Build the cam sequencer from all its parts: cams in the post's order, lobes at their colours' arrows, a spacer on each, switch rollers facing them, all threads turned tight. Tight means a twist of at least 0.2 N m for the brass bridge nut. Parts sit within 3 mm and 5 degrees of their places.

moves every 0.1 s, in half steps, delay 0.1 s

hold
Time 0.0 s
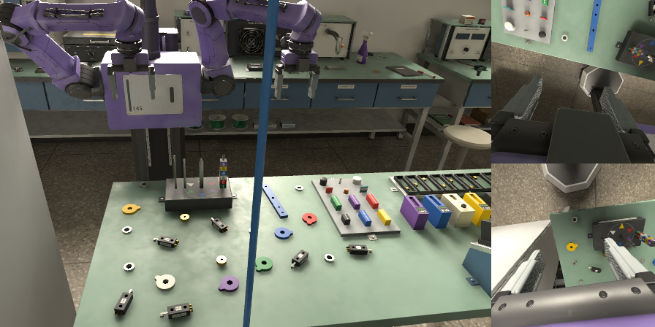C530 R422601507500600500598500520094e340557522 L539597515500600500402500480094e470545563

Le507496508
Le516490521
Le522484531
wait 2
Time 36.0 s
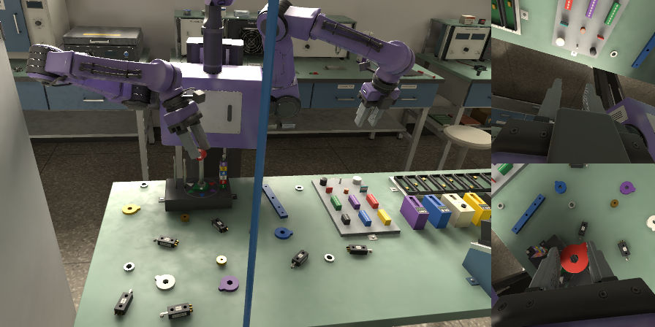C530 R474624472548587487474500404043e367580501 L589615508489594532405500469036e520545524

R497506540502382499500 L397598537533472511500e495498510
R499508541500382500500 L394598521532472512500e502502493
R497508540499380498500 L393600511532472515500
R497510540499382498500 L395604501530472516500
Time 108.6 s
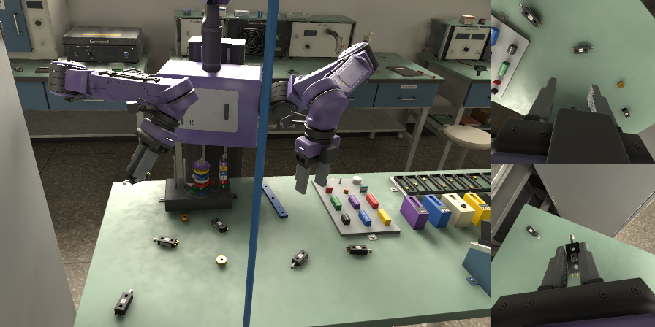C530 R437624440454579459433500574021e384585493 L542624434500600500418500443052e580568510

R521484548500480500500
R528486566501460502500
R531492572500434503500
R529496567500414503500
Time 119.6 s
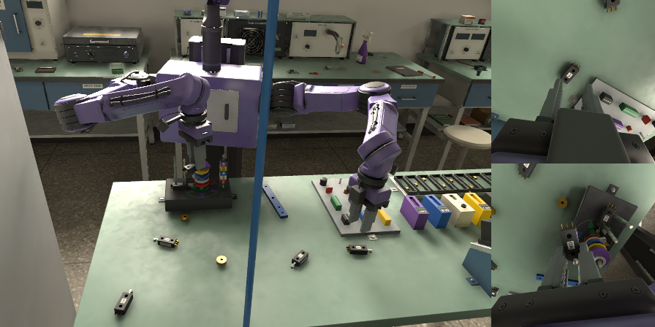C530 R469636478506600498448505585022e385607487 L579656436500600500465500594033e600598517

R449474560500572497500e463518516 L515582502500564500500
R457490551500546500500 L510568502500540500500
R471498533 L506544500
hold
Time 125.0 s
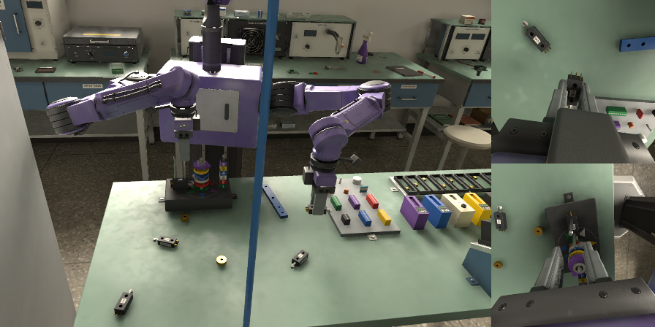C530 R460636486500600500486500599034e381609489 L547649451502600498497502600021e599593517

R489504417500510500500 L345454566499494498500e448430455
R487516397500516500500 L342456566500494500500e437428449
R485528386500520500500 L342462566500494500500e424426447
R484538381500524500500 L341464567500494500500e410422446
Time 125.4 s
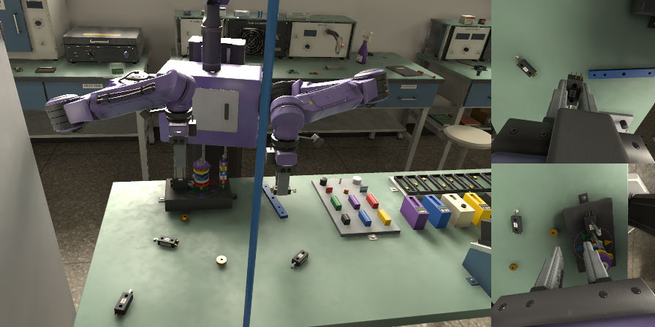C530 R459637473500600500493500600034e380608490 L523642460503600497493503600021e590582509

R484548381498524501500 L341466567499494498500e397420449
R484556384498526501500 L339468568499494498500e386422451
R483566390497526500500 L339470568499492498500e375426458
R486574396497526500500 L337474568e365432464
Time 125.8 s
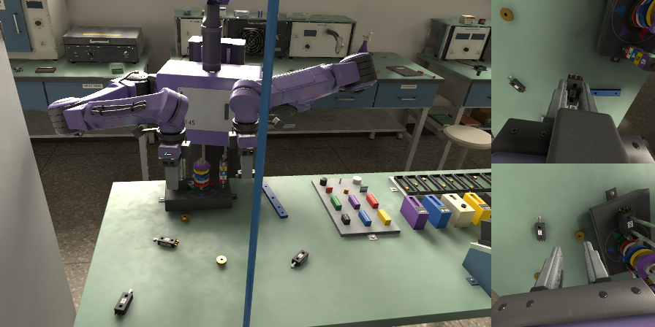C530 R456645455500600501507499600034e383611488 L499637470505600496490505599021e574570502

R487586406497524500500 L337476568500494500500e357438473
R489594417498524501500 L337480568500494500500e351448481
R492602433500520500500 L338484570e349458488
R495602451500516500500 L344488567500496500500e352470494
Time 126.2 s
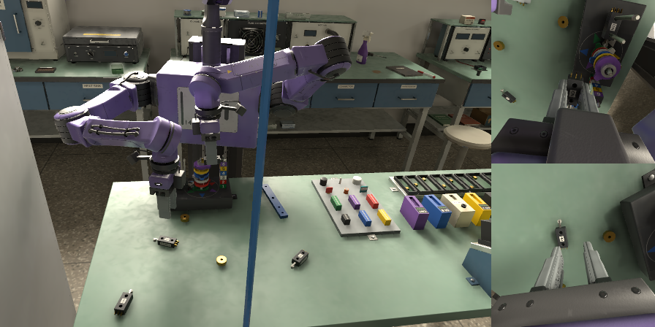C530 R454658441500600501519499598034e386617487 L475633480507600496487505599021e551561498

R498586470499510498500 L367496558e374482499
R500566484497506500500 L398504544e404492499
L437506528
R502520499
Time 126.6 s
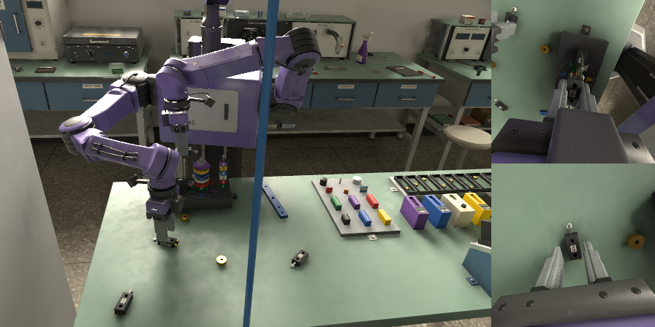C530 R454669437500600500523500597034e388624487 L457633487507600496486505599021e534558498

hold
L496500501
R500500500
hold
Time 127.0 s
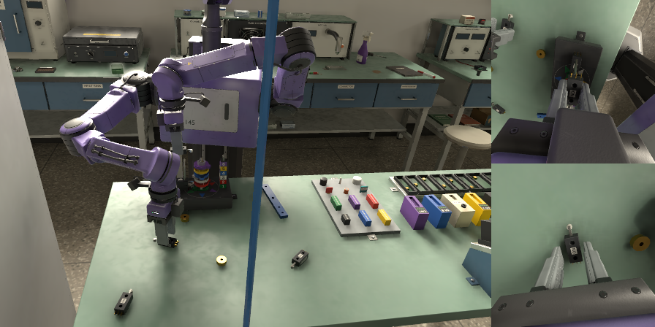C530 R454670437500600500524500597034e387624488 L455633488507600496486505599021e533559498

R500500500
R501506502 L500506500498500501500
R501514502 L500510500
R501518502500498500500 L500516500
R501520502 L500520500
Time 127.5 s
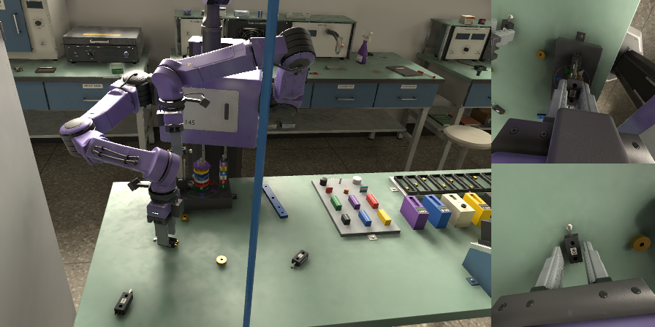C530 R454671437500600500524500597034e388625488 L455634488506600495486505599021e533559497

R501518502 L500524500
R501516502 L501526502
L501528502
hold
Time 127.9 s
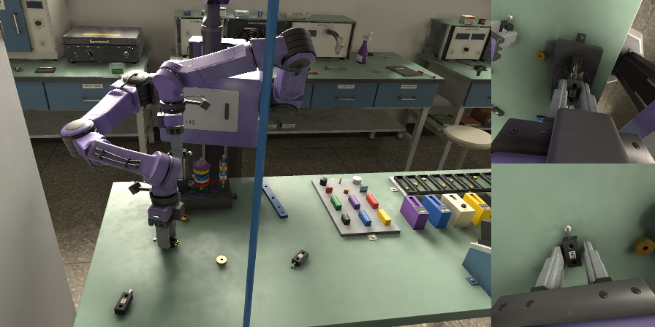C530 R455674438500600500523500597034e388626488 L455635488505600494486506599021e533559497

R499504496502500499500
hold
hold
R499500498
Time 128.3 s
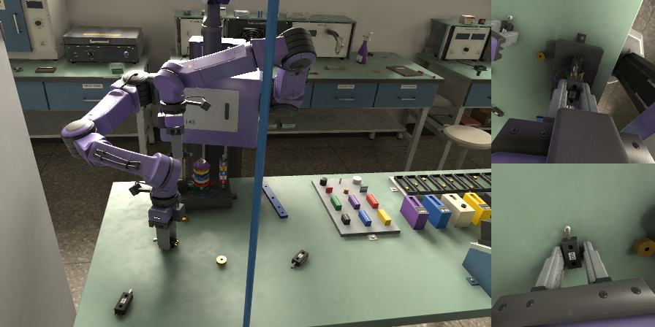C530 R455675437500600500523500597034e388627488 L455636488505600494486507599022e533559497

hold
hold
hold
R497500497 L498520501
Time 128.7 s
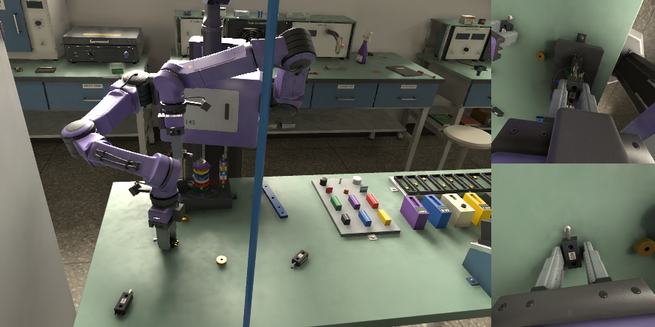C530 R455674438500600500523500597034e388627488 L455636488505600494486506599021e533559497

hold
hold
L498508501500500500500
L498498501
L500492500501500492500
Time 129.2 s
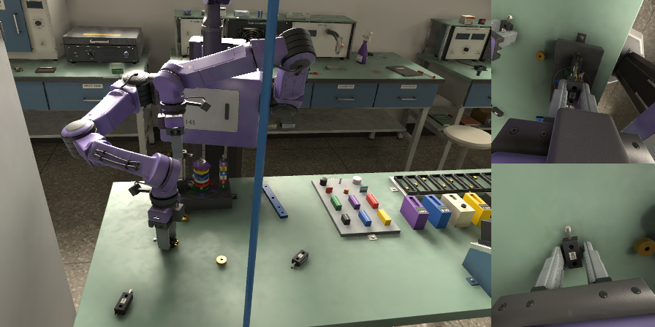C530 R455674437500600500523500597034e388627488 L455636488505600494485507599021e533559497

L500490500503500482500
L503488500503500476500e457496508
R498500501 L503490500502500477500e457498508
L501492502501500483500
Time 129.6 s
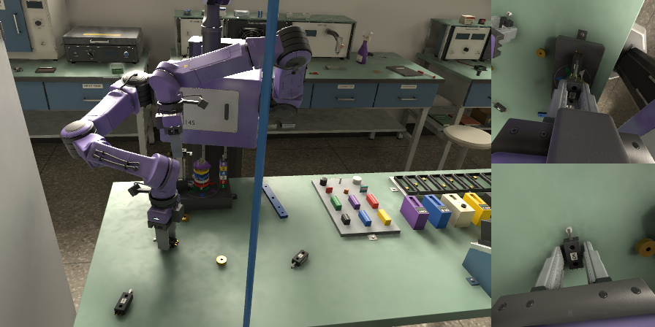C530 R454674437500600500523500597034e388627488 L456635488514599495486507599021e528558499

hold
hold
hold
hold
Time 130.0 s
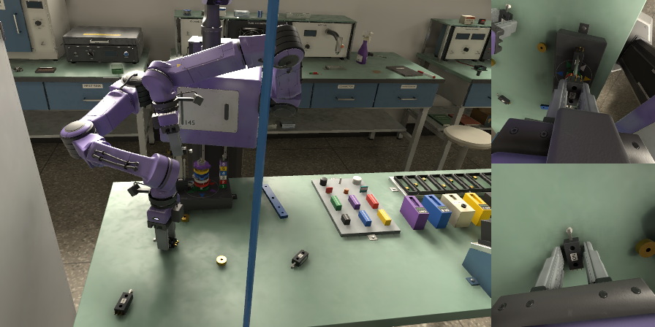C530 R454675437500600500523500597034e388627488 L456634488519598496486507599021e526558499

hold
hold
L502502499
hold
hold
L502502499
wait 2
L501504502500498500500
L501508502
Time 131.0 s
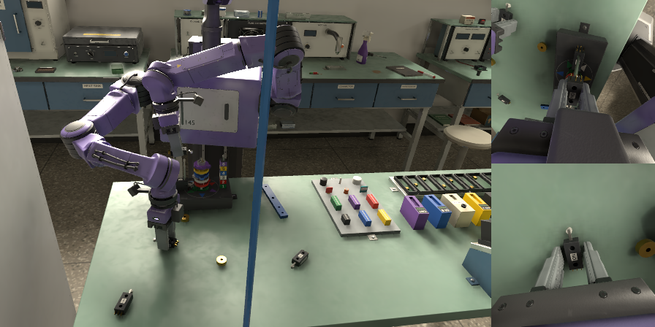C530 R454675437500600500523500597034e388627488 L456635487519598496486507599021e526558499

L501514502
L500518503
L498522501
L500524500
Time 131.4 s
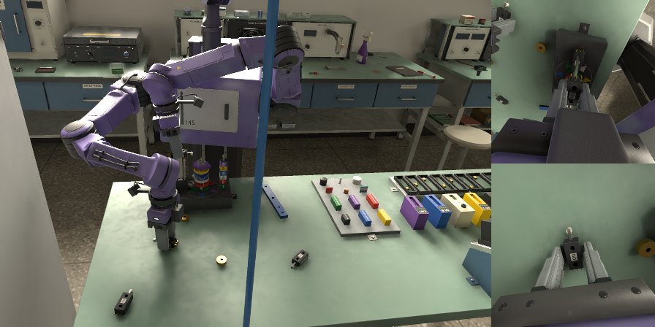C530 R454675437500600500523500597034e388627488 L456637488519598496485507599021e525558499

L500520500
hold
hold
hold
